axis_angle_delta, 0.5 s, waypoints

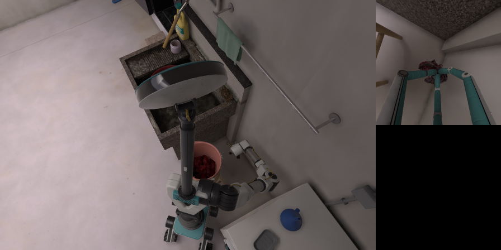R 639 -218 335, 37 3 -93, 56 -80 20, 3, tips 0 -11 196, 8 2 199, -4 -1 199. Base. Camera -54 -151 2230, 39 19 -90, 27 -96 -9

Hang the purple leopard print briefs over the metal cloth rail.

position: -0.1 0.1 5.5; rotation: 0.40 0.91 0.04 0.1; gripper: 6.8; thumb: 0.0 3.2 -1.5; index: -5.1 -2.6 -3.4; middle: 4.8 -2.5 -3.5
base: 0.0 0.0 0.0
